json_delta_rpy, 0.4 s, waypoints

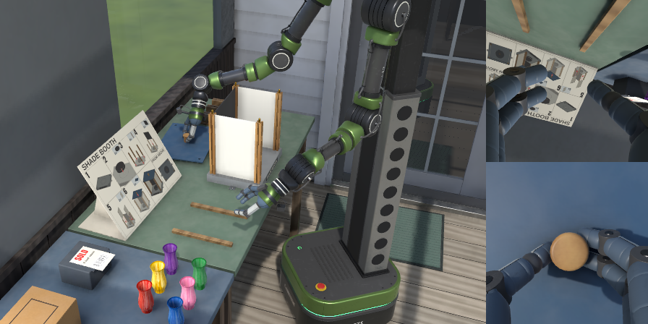R 642 -295 855, 33 -8 -94, -11 -99 5, 17, tips 0 -17 144, 12 18 146, -12 17 145. L 594 362 967, 65 -50 -57, 48 85 -20, 38, tips 0 28 145, 12 -27 146, -12 -27 147. Base. Camera 1023 1828 2123, -24 -80 -54, -96 28 1

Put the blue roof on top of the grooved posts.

{"right": {"position": {"x": -6.9, "y": 18.2, "z": 107.2}, "rotation": {"roll": 0.0, "pitch": 0.1, "yaw": -1.1}, "grip": 0.02, "thumb": {"thumb_x": 0.0, "thumb_y": 14.0, "thumb_z": -5.0}, "index": {"index_x": 0.0, "index_y": -12.0, "index_z": -4.0}, "middle": {"middle_x": 0.0, "middle_y": -9.9, "middle_z": -3.0}}, "left": {"position": {"x": -50.3, "y": -91.7, "z": -13.8}, "rotation": {"roll": 8.6, "pitch": 6.0, "yaw": -0.3}, "thumb": {"thumb_x": 0.0, "thumb_y": -0.7, "thumb_z": 0.1}, "index": {"index_x": 0.0, "index_y": -0.1, "index_z": -0.1}, "middle": {"middle_x": 0.0, "middle_y": -0.7, "middle_z": -0.1}}, "base": {"forward": 0.2, "left": 0.0, "turn_left": 0.0}}
